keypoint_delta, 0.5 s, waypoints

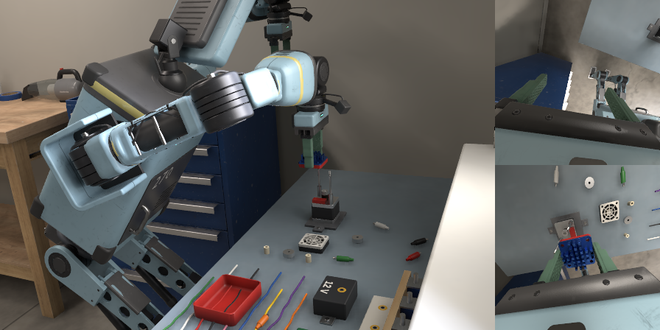R 123 423 1226, 0 100 0, -43 0 -90, 55. L 83 257 1658, 0 100 0, -33 0 -94, 110. Base. Camera 599, -3 33 94, 100 9 0

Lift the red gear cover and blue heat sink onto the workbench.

R430552441496500495501500505 L500500500 B500500500
